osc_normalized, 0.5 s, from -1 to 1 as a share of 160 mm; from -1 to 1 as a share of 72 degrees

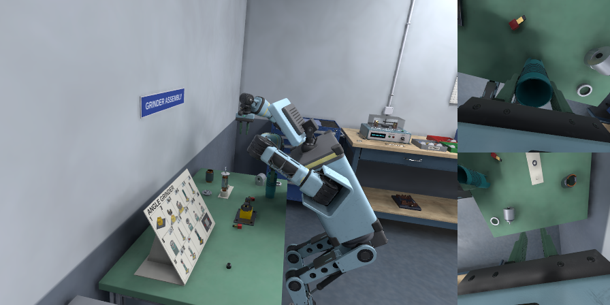R 522 -309 330, 0 1 -100, 100 0 0, 28. L 311 -126 123, 0 0 -100, 5 -100 0, 58. Base. Camera 293 1482 755, 17 -94 -30, -98 -19 7

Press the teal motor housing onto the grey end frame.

[0.000, 0.000, 0.000, 0.000, 0.000, 0.000, 0.50, 0.133, 0.348, 0.306, -0.001, -0.001, -0.263, 0.10, 0.000, 0.000, 0.000]
